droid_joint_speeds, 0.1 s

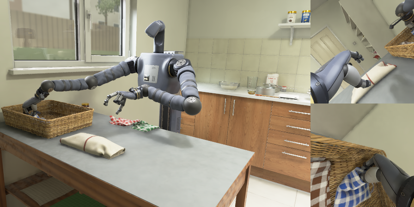R joints 63 23 -43 43 14 -73 41, 732 -397 63, -13 -20 -97, 83 -55 0, 0, tips 14 37 126, 25 50 126, 6 53 126, -10 43 56, -22 42 51. L joints 50 42 -79 136 -17 -80 78, 492 67 171, 63 -12 -77, -75 15 -64, 72, tips 15 -4 125, 24 -90 125, 6 -90 126, -10 -40 66, -22 -40 59. Torso joints 680. Base. Camera 1272 1048 463, -74 -64 -21, -66 75 4

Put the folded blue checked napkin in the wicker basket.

[-0.05, 0.17, -0.12, 0.20, 0.25, 0.14, -0.10, 1.00, 0.000, 0.000, 0.000, 0.000, 0.000, 0.000, 0.000, 0.000, 0.000, 0.000, 0.000, 0.000, 0.000, 0.000, 0.000, 0.01, -0.01, 0.01, 0.01, 0.02, -0.02, -0.02, 0.25, 0.000, 0.000, 0.000, 0.000, 0.000, 0.000, 0.000, 0.000, 0.000, 0.000, 0.000, 0.000, 0.000, 0.000, 0.000, -0.006, 0.000, 0.000, 0.00]
